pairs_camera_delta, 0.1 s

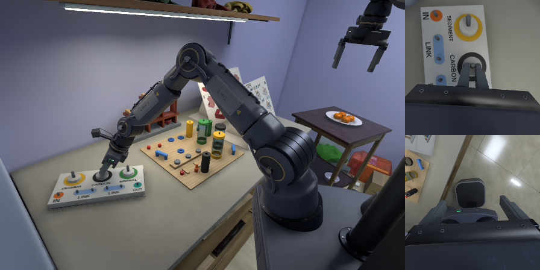R 528 -239 730, -8 86 50, 99 14 -7, 110. L -376 132 792, -59 72 36, -11 -52 85, 10. Base. Camera 603, 8 -86 -50

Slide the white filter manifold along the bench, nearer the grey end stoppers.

R: position x=+2 y=+0 z=-1 rotation rx=+0.1 ry=-0.1 rz=+0.1 | L: position x=+29 y=+15 z=-20 rotation rx=-0.3 ry=-0.8 rz=-2.6 grip=-10 | base forward=+0 left=+0 turn_left=+0.0
